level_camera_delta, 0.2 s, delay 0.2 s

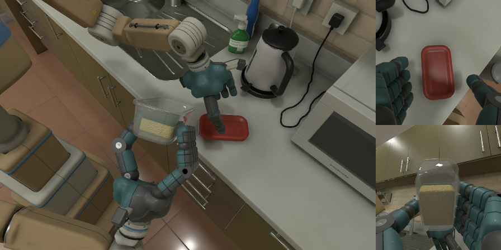R -39 431 259, 28 -53 80, 94 0 -33, 69, tips 0 -50 180, 43 45 183, 14 45 183, -14 45 183, -43 45 183. L 117 648 476, 41 90 -14, -9 -12 -99, 118, tips 0 73 180, 43 -70 184, 14 -70 184, -14 -70 184, -43 -70 184. Camera 757, 2 84 54, 100 -2 0

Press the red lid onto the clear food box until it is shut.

R500500500500500500485t500523496i500490499m500490499r500490499l500490499 L502505500500496499501t500501500i500500500m500500500r500500500l500500500
